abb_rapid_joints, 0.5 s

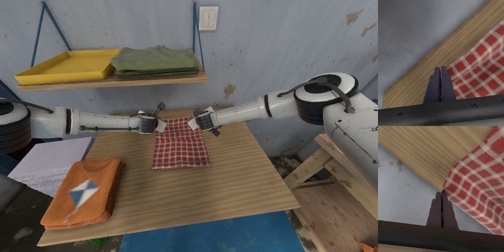R joints 95 15 -129 78 -150 46 76, 716 -110 925, 82 0 -57, -30 85 -43, 2. L joints 92 18 -123 79 30 -48 72, 714 114 925, 82 0 -57, -30 -85 -43, 3. Torso joints 405. Base. Head -6 43. Camera 152 -8 1379, 73 -7 -68, -10 -100 0
T_ROB_R: MoveAbsJ [94.6,15.4,-128.5,78.5,-149.7,46.1,76.2], vmax, fine, tool0;
T_ROB_R: g_MoveTo 1.7;
T_ROB_L: MoveAbsJ [91.7,18.2,-122.9,79.2,29.5,-48.1,71.6], vmax, fine, tool0;
T_ROB_L: g_MoveTo 2.8;
Set_torso [404.6];
Set_base [0.0,0.0,0.0];
Set_head [-5.7,43.0];

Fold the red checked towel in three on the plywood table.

T_ROB_R: MoveAbsJ [98.7,18.3,-129.8,89.3,-152.5,51.7,62.9], vmax, fine, tool0;
T_ROB_R: g_MoveTo 0.2;
T_ROB_L: MoveAbsJ [96.2,20.5,-125.8,90.0,26.4,-53.9,59.8], vmax, fine, tool0;
T_ROB_L: g_MoveTo 5.8;
Set_base [0.1,0.0,0.0];
